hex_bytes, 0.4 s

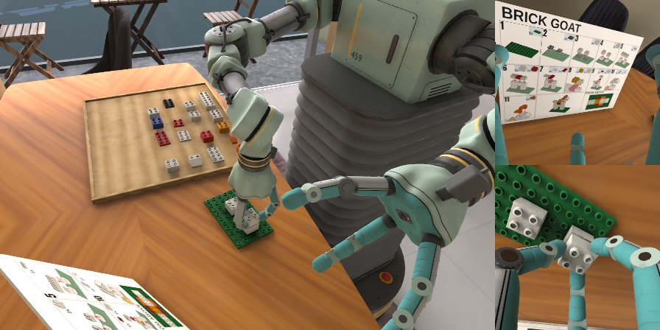R 28 551 477, 0 100 0, 55 0 -84, 30, tips 0 -21 145, 21 12 146, -21 12 146. L 100 296 195, -83 39 -41, -54 -76 36, 142, tips 0 82 147, 71 -41 147, -71 -41 147. Base. Camera 1345, 3 65 76, 100 -4 0

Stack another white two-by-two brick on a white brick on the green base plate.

80880684A800800800E43800800800800800800800800800800800800800800800000800800800800800800800800800800800800
